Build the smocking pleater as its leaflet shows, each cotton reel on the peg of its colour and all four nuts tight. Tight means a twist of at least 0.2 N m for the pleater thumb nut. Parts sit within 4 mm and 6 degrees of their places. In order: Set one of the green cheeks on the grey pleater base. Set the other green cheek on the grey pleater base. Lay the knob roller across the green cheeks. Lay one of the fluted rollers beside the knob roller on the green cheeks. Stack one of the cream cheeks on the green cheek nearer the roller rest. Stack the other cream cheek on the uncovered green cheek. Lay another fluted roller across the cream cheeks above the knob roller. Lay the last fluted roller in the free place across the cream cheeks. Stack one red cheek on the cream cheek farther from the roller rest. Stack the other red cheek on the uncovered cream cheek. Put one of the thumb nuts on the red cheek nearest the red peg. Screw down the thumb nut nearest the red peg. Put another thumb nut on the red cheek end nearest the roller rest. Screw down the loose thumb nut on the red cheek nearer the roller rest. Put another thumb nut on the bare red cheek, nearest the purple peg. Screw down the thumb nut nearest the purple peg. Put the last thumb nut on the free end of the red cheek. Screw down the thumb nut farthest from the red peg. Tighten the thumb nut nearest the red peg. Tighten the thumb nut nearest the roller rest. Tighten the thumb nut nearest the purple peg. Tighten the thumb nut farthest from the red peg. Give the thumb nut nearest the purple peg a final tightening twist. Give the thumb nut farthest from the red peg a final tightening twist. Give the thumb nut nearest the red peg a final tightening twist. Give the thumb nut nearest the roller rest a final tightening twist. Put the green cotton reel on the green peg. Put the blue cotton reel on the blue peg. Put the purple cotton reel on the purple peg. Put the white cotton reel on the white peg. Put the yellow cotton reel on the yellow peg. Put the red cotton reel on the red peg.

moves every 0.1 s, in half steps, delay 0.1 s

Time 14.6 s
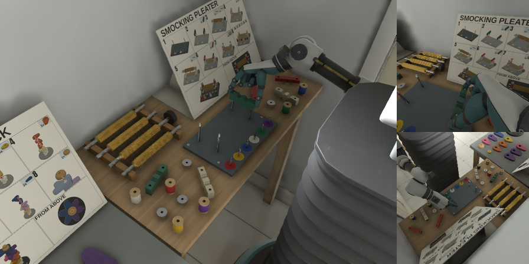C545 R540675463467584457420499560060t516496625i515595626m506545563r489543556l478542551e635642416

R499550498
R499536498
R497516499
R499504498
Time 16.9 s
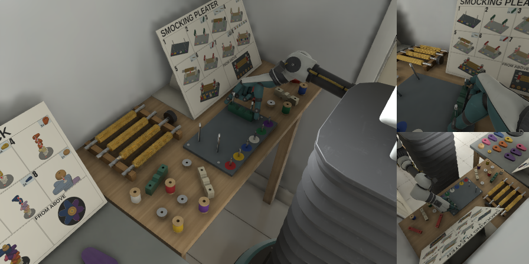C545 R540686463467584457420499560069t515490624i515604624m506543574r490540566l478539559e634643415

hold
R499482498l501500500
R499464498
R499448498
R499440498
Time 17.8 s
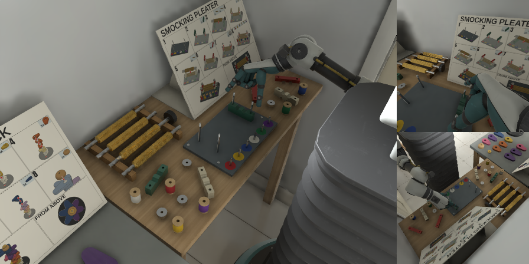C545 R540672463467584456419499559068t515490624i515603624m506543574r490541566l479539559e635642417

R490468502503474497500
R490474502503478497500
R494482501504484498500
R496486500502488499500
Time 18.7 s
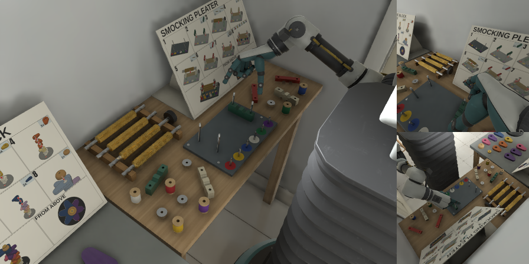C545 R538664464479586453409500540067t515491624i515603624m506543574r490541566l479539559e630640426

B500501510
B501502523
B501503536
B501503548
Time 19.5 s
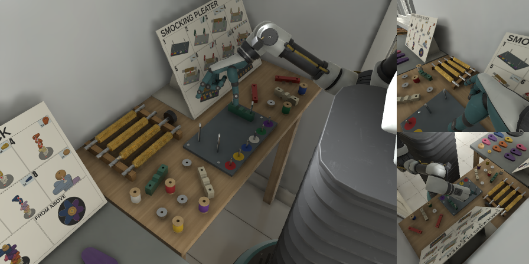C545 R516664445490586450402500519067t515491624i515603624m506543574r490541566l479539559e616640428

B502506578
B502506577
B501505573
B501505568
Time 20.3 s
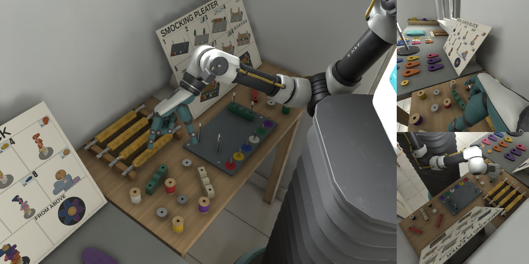C545 R488664400510586450402500479067t515491624i515603624m506543574r490541566l479539559e585640424

B500501516
hold
hold
hold
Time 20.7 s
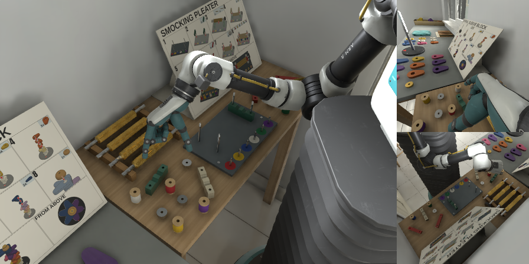C545 R486664395513586450403500475067t515491624i515603624m506543574r490541566l479539559e581640423

hold
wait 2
E494500
E473498
E441496
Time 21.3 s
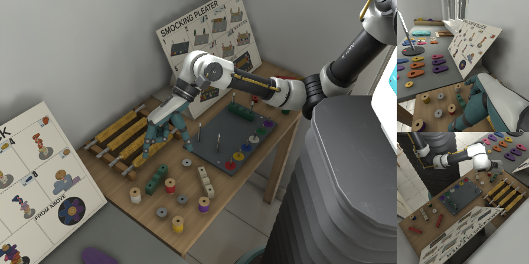C545 R486664395512586450403500475067t515491624i515603624m506543574r490541566l479539559e581640423

E407493
E381492
E368491
E372491
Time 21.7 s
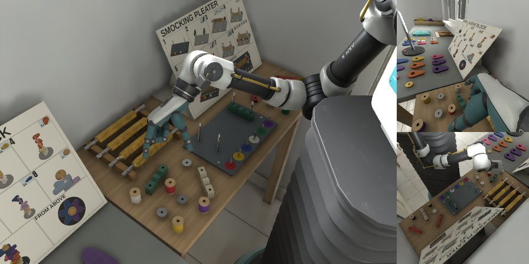C545 R486664395512586450403500475067t515491624i515603624m506543574r490541566l479539559e581640423

E392492
E424495
hold
hold
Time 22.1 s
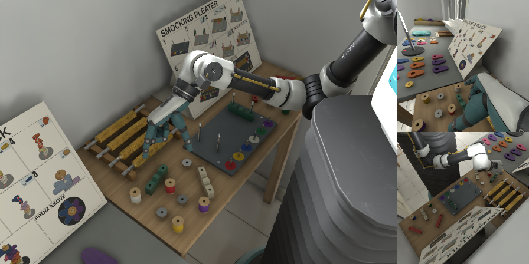C545 R486664395512586450403500475067t515491624i515603624m506543574r490541566l479539559e581640423

hold
hold
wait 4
R500496497500498500500
R499492498503492500500
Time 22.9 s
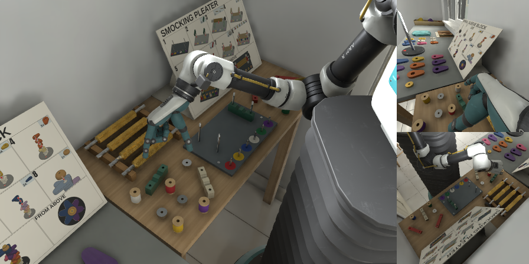C545 R486664395512586450403500475067t515491624i515603624m506543574r490541566l479539559e581640423

R494488499503482500500
R488496497506468501500
R485510496507458503500
R484522495508450504500
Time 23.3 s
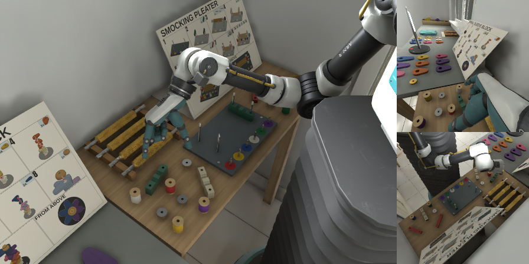C545 R485663395518587454407500464067t515491624i515603624m506543574r490541566l479539559e576639424

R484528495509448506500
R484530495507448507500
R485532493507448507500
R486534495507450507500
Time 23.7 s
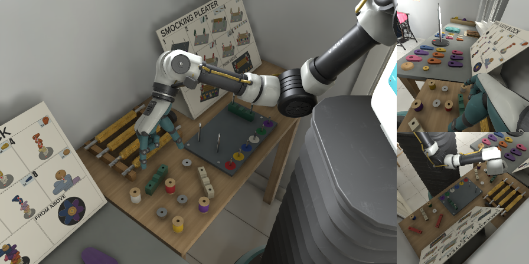C545 R482669395529590467425500434067t515491624i515603624m506543574r490541566l479539559e563635420

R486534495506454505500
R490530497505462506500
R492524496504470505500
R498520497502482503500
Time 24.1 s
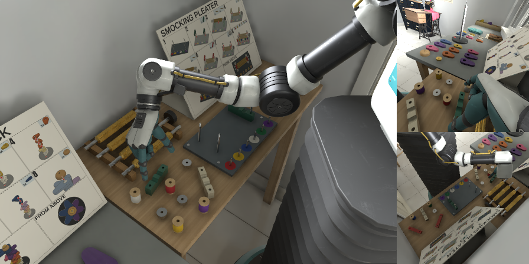C545 R479676395534592480449500414067t515491624i515603624m506543574r490541566l479539559e551630415

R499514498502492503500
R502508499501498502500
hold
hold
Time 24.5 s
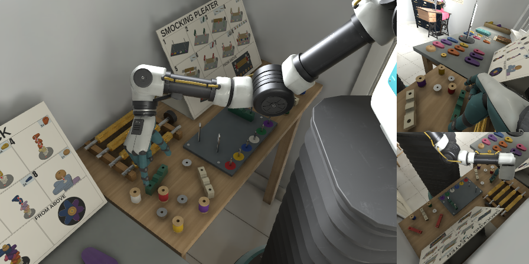C545 R479680395534593484456500410067t515491624i515603624m506543574r490541566l479539559e548628413

hold
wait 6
R499508496
R496520495500498500500
R495532494
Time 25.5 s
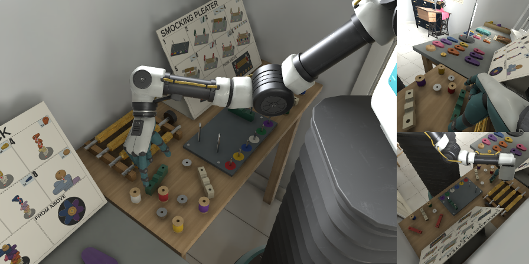C545 R478681395534593484456500410067t515491624i515603624m506543574r490541566l479539559e548628413

R496538495
R499532496
R502520499
R502506499
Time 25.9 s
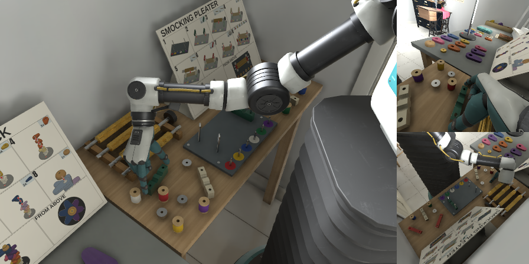C545 R477688394535592484457500410067t515491624i515603624m506543574r490541566l479539559e545626412

R502500499
hold
Rt500508501i500491501
hold
hold
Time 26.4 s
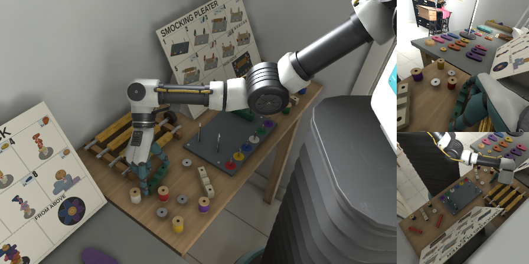C545 R477689394534593484457500410064t515493624i515600625m506543574r490541566l479539559e544626412

Rt500505501i500495501
Rt500513502i500487502m500500497r500500498l500500498
Rt501521502i501479502r500500497
Rt501522502i501478502m500500497l501500497
Rt501523501i501477501m500500497r500500497
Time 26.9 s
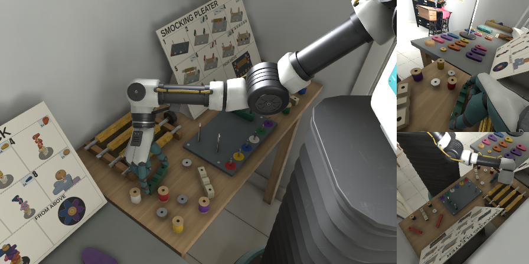C545 R477689394534593484457500410059t515496625i515596625m506543572r490541564l479539558e544626412

Rm500500497r500500497l501501498
Rm500500497l500500498
Rm500500497r500500497l500500498
R502494499
R506480501500504500500m500500497r500501497l500501498
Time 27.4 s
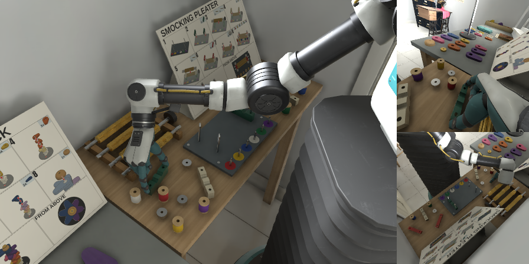C545 R477689394534593484457500410058t515496624i515596625m506543567r490540560l479540555e544626412

R510464507500512500500
R521456519501528502500
R534456530501542502500m500501498r500501498l500501498
R542460534500550500500
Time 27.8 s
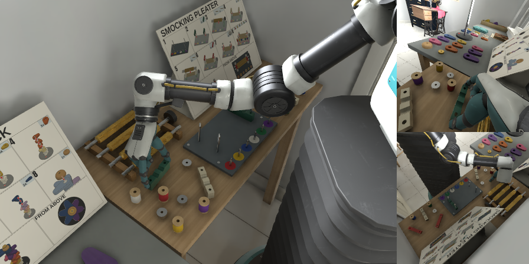C545 R479684396532593481449500414058t515496624i515596625m506543565r490541558l478541553e551630414

R542464534500552500500
R541468532500552500500t500522501m500501499r500502499
R541470532499554498500
R539472533499554498500
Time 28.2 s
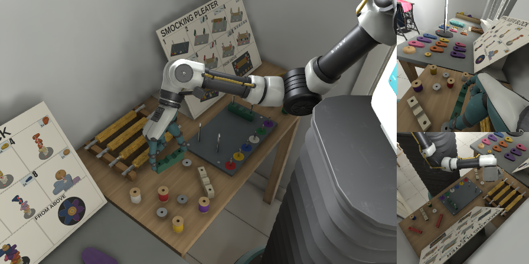C545 R487677403524593472423500436059t515496624i515596625m506545563r490542556l478541551e571637425

R541474532500552500500
R541474532500552500500
R541474532500552500500
R539476531500554500500
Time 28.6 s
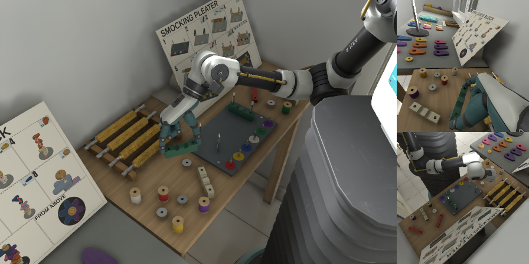C545 R494673409512593465405500468059t515496624i515596625m506545562r490543556l478541551e590638434

R539478531500552500500
R539478531500552500500
R539478531500552500500
R538480529500554500500
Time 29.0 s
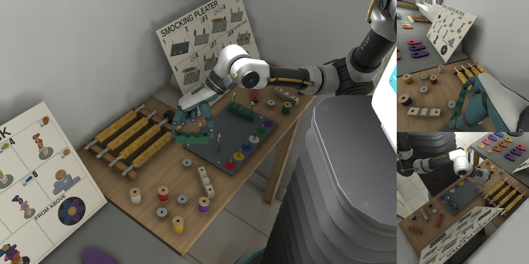C545 R502668416499593463400500504059t515496624i515596625m506545562r490543556l478541551e606635438

R538480529500554500500
R537482527500552500500
R534486527500548500500
R529494523500540500500
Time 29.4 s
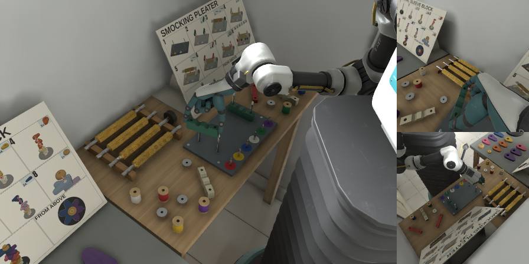C545 R509664422485593466408500540059t515496624i515596625m506545562r490543556l478541551e618634436

R522498516502530499500
R511504509502518499500
R504506502
R500506500500504500500
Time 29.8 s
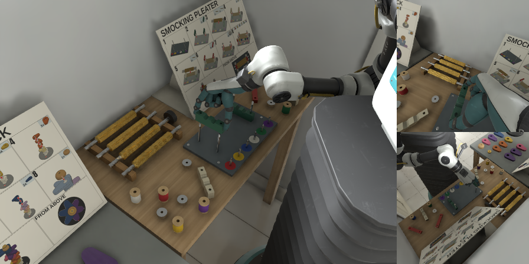C545 R514664427478593470419499559059t515496624i515596625m506545562r490543556l478541551e624634430

hold
hold
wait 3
R498498497
hold
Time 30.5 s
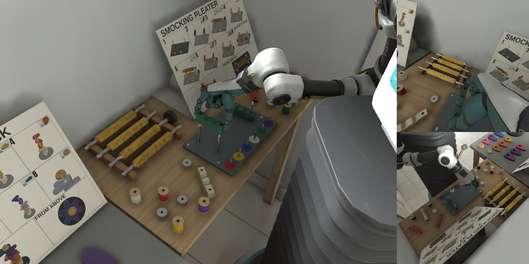C545 R514665427477593470420500560059t515496624i515596625m506545562r490543556l478541551e624634430

R498498497
R498498497
hold
hold
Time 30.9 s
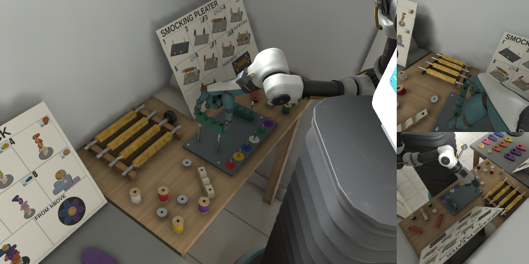C545 R513665427477593470420500560059t515496624i515596625m506545562r490543556l478541551e624634429

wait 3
R499500498
R496504498502498499500
R496508498
R496508498
